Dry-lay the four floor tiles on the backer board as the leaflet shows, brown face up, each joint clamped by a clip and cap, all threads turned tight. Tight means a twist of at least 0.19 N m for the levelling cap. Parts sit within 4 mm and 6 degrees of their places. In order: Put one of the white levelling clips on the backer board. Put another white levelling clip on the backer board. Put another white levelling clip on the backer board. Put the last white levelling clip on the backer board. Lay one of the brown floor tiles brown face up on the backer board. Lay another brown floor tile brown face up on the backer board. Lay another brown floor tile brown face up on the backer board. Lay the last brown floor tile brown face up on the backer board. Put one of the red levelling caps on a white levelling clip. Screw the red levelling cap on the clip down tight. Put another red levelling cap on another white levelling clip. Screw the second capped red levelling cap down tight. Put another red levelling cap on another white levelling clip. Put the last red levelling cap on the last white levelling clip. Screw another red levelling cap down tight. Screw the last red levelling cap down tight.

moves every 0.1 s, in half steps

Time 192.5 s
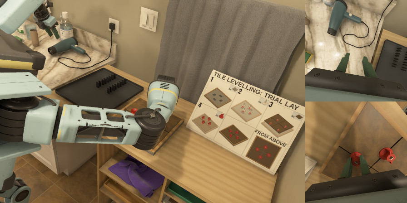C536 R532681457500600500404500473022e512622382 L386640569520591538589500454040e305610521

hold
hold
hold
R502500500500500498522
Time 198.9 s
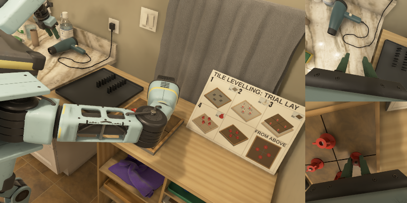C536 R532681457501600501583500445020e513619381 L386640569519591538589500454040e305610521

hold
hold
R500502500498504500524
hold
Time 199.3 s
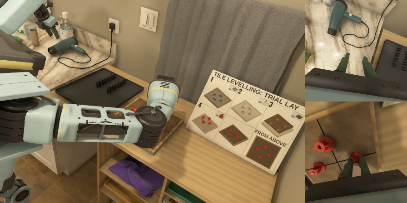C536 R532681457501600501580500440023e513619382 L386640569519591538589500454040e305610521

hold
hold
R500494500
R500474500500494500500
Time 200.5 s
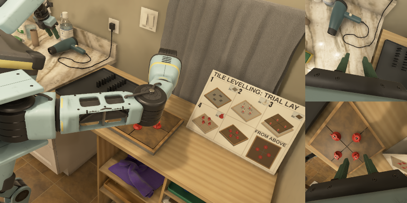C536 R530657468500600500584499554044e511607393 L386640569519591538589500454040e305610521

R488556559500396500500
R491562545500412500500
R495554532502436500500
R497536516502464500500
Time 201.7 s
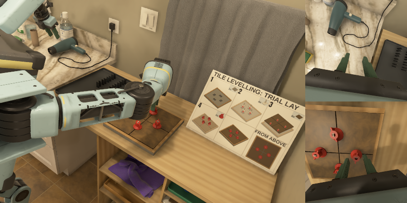C536 R527675479501600500533499594040e504614405 L386640569519591538589500454040e305610521

R500530500
R500518500
hold
hold
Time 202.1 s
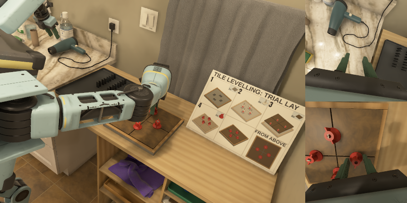C536 R527679479501600500534499594040e503616405 L386640569519591538589500454040e305610521

R500500500500500500460
hold
hold
hold
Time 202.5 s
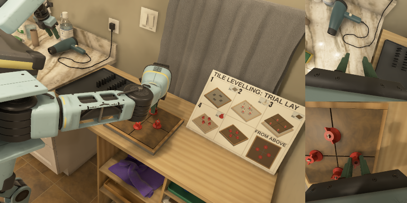C536 R527679479501600500534499594021e503616405 L386640569519591538589500454040e305610521

hold
hold
R500500500500548500500
R500502500500596500500
R500502500500614500500
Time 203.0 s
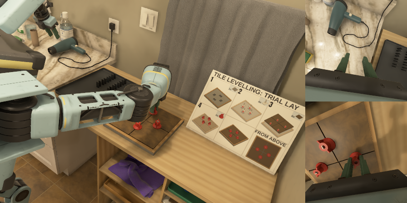C536 R527679479501600500565499576020e503617406 L386640569519591538589500454040e305610521

R500502500500614500500
R500502500500614500500
R500502500500616500500
R500502500500616498500
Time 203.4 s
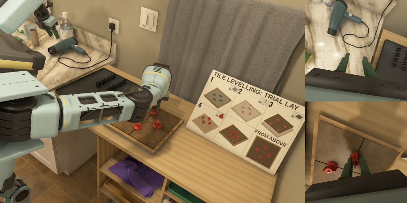C536 R527679479501600500600499501020e503617406 L386640569519591538589500454040e305610521

R500500500500616498500
R500500502500616500500
R500502502500616500500
R500502502500616498500
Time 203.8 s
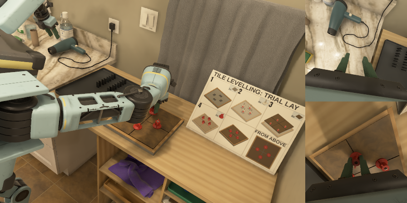C536 R527680479501600500556499417020e503618406 L386640569519591538589500454040e305610521

R502500500500616498500
R502500500500614500500
R502500500500614500500
R502500500500616498500
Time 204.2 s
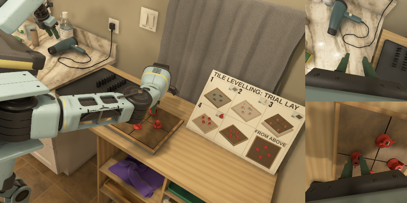C536 R527680479501600500473500404020e502619406 L386640569519591538589500454040e305610521

R502500500500616498500
R502500500500614500500
R502500500500614500500
R502500500500616498500
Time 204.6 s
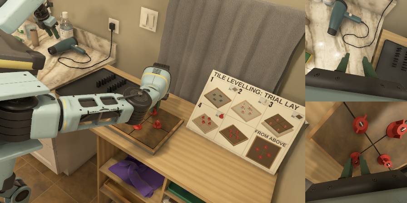C536 R527680479500600500414500449020e502620406 L386640569519591538589500454040e305610521

R502500500500606498500
R502500500500568500500
hold
hold
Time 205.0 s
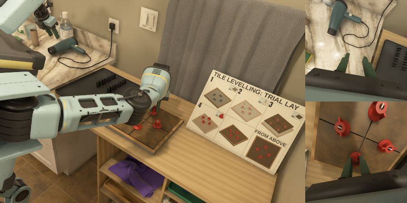C536 R527680479500600500400500498020e502621406 L386640569519591538589500454040e305610521

R502500500500500498500
hold
hold
R502500500500498500524
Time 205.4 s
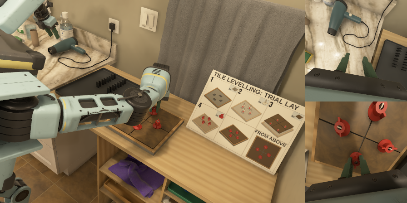C536 R527680479501600500400501499020e502621406 L386640569519591538589500454040e305610521

hold
hold
R498500500
R498500500500492500500
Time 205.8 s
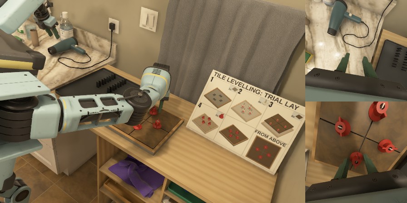C536 R528680479501600500400501498044e502621406 L386640569519591538589500454040e305610521

R500500500500454500500
R500500500500412500500
R500500500500392500500
R500500500500390500500
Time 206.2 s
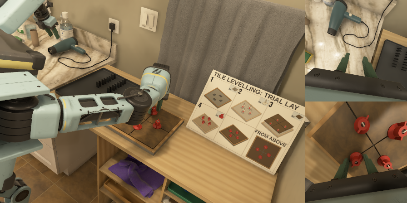C536 R528680479501600500422501438044e502620406 L386640569519591538589500454040e305610521

R500498500500388500500
R500500500500388500500
R500500500500388500500
R500500500500388500500
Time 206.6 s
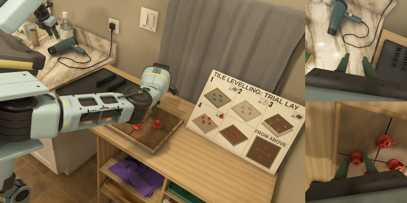C536 R528680479501600500495500400044e502619406 L386640569519591538589500454040e305610521

R498500500500390500500
R498500500500390500500
R500500500500388500500
R500500500500388500500
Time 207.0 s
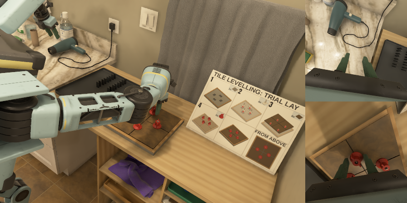C536 R527680479501600500564499423044e503618406 L386640569519591538589500454040e305610521

R500500500500390500500
R500500500500390500500
R500500500500388502500
R500500500500388502500
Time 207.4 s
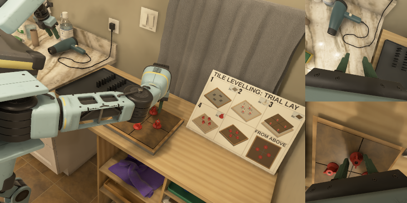C536 R527680479501600500600499495044e503618406 L386640569519591538589500454040e305610521

R500500500500388500500
R500500498500390500500
R500500498500390500500
R500500500500390500500
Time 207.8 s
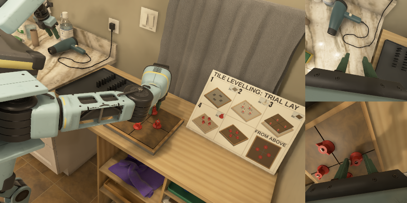C536 R527680479501600501562499578044e503617405 L386640569519591538589500454040e305610521

R500500500500388500500
R502500500500388500500
R502500500500388500500
R500500500500388500500
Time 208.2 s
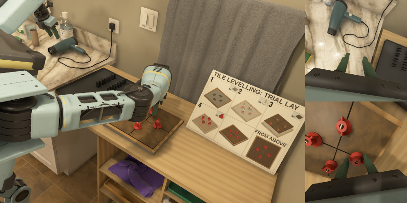C536 R528680479501600501483500598044e503616405 L386640569519591538589500454040e305610521

R500500500500388500500
R500500500498390500500
R500500502498390500500
R500500502500398502460
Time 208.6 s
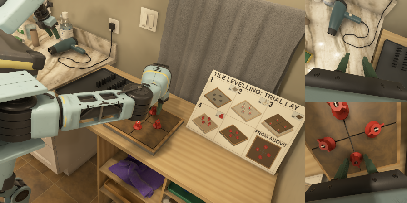C536 R527680479501600500416501554044e503616406 L386640569519591538589500454040e305610521

R502500500500436502460
R500500500500476500461
hold
R500500500
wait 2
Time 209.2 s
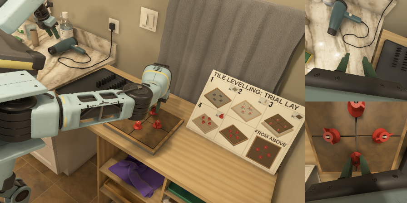C536 R528680479501600500407501536022e503616406 L386640569519591538589500454040e305610521

R500500500500548500500
R500502500500594500500
R500502498500610500500
R500502498500610500500
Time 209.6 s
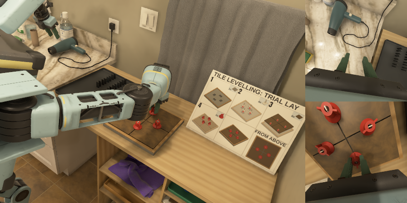C536 R528680479501600500440500580022e503616406 L386640569519591538589500454040e305610521

R500502500500612500500
R500502500500612500500
R500502500500610498500
R500502500500610498500
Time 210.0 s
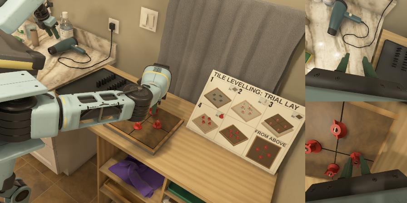C536 R527680479501600500509500600022e503617406 L386640569519591538589500454040e305610521

R500502500500612500500
R500502500500612500500
R500502500500610500500
R500502500500612500500
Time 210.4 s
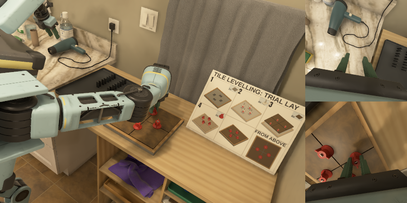C536 R527680479501600500580499559022e503618406 L386640569519591538589500454040e305610521

R500502500500612498500
R500502500500612498500
R500502500500610500500
R500502500500610500500
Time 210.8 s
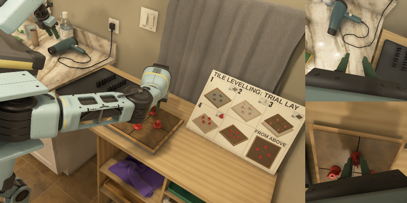C536 R527680479501600501595499469022e503618405 L386640569519591538589500454040e305610521

R500502502500610500500
R500502502500612500500
R502502500500612500500
R502502500500612500500
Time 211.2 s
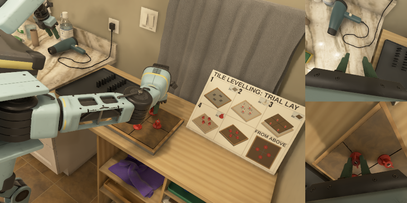C536 R527680479501600501541500409022e503619406 L386640569519591538589500454040e305610521

R502502500500612500500
R502500500500612498500
R502502500500612498500
R502502500500612500500e499496504
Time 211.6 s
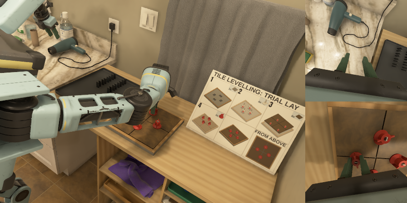C536 R527681479501600500460501409022e502620406 L386640569519591538589500454040e305610521

R502500500500612500500
R502500500500614500500
R502500500500612500500
R502500500500602500500
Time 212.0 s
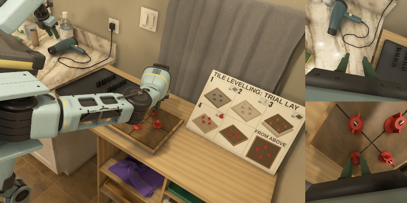C536 R527681479501600500405501470022e502620406 L386640569519591538589500454040e305610521

R502500500500564500500
R502500500500524498500
hold
R502500500500500500500
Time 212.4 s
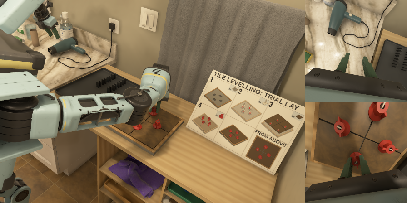C536 R527681479501600500400501498022e502621406 L386640569519591538589500454040e305610521

hold
hold
R502500500500500498522
hold
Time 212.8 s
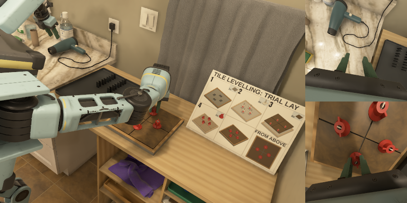C536 R527681479501600500400501498022e502620406 L386640569519591538589500454040e305610521

hold
hold
R498500500500492500500
R498500500500452500500
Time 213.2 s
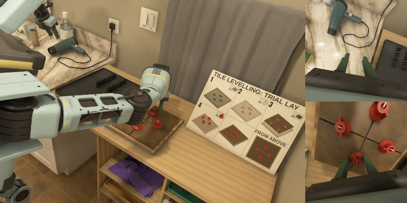C536 R528681479501600500400501496044e502620406 L386640569519591538589500454040e305610521

R500500500500410500500
R500500502500394502500
R500500500500390502500
R500500500500388500500
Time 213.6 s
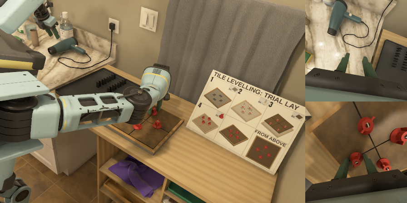C536 R528681479501600500429501430044e502620406 L386640569519591538589500454040e305610521

R500500500500388500500
R498500500500388500500
R498500500500388500500
R500500500500390500500
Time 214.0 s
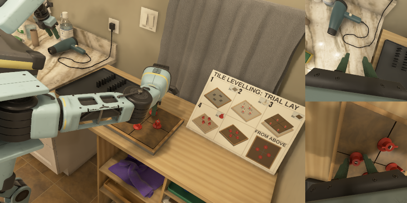C536 R527681479501600500506500400044e502619406 L386640569519591538589500454040e305610521

R500500500500390500500
R500500500500388500500
R500500500500388500500
R500500500500390500500
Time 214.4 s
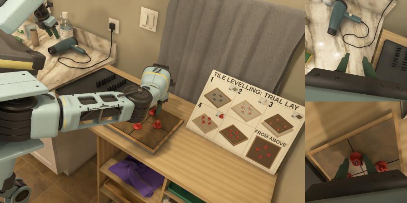C536 R527681479501600500578499437044e503618406 L386640569519591538589500454040e305610521

R500500500500388500500
R500500498500388500500
R500500498500388502500
R500500500500390502500
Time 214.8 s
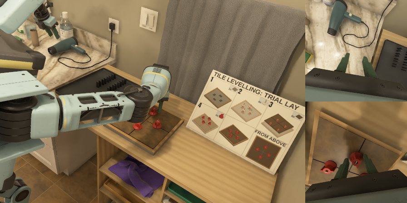C536 R527681479501600500599499516044e503617406 L386640569519591538589500454040e305610521

R500500500500388500500
R500500500500388500500
R500500500500388500500
R500500500500390500500
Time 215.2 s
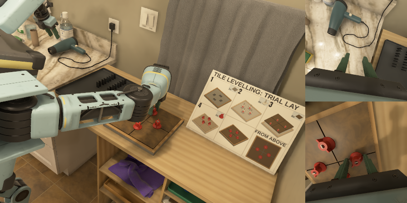C536 R527681479501600500553499585044e503617406 L386640569519591538589500454040e305610521

R502500500500390500500
R502500500500388502500
R500500500500390502500
R500500500500390500500
